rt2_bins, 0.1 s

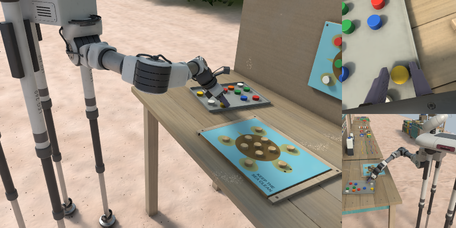R 706 291 25, 48 41 -77, 65 -76 0, 36. Base. Camera 866 -817 570, -30 82 -49, 93 35 3

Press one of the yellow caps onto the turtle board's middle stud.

0 128 128 127 128 128 128 172 128 128 128
